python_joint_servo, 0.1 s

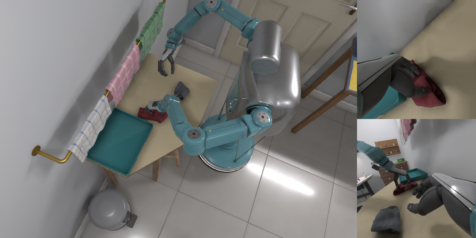R joints 105 37 -139 80 -148 -44 -71, 512 -103 891, -42 72 -55, 80 58 15, 27, tips 15 26 124, 21 67 125, 4 68 125. L joints 103 32 -116 100 57 -53 74, 545 129 833, -13 3 -99, -97 18 13, 41, tips 15 -19 125, 21 -74 125, 4 -75 125. Torso joints 259. Base. Camera 464 761 2213, -3 -41 -91, -99 -14 10
right.servo_j([1.829, 0.646, -2.421, 1.404, -2.592, -0.774, -1.237])
right.gripper.move(0.027)
right.move_thumb(0.015, 0.026, 0.124)
right.move_index(0.021, 0.067, 0.125)
right.move_middle(0.004, 0.068, 0.125)
left.servo_j([1.789, 0.563, -2.032, 1.747, 0.991, -0.921, 1.285])
left.gripper.move(0.041)
left.move_thumb(0.015, -0.019, 0.125)
left.move_index(0.021, -0.074, 0.125)
left.move_middle(0.004, -0.075, 0.125)
torso.move(0.259)
base.move(0.000, 0.000, 0.000)

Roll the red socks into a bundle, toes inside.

right.move_thumb(0.015, 0.025, 0.124)
left.servo_j([1.744, 0.629, -2.023, 1.869, 0.685, -0.924, 1.460])
left.move_thumb(0.015, -0.019, 0.124)
left.move_index(0.021, -0.075, 0.125)
left.move_middle(0.004, -0.076, 0.125)
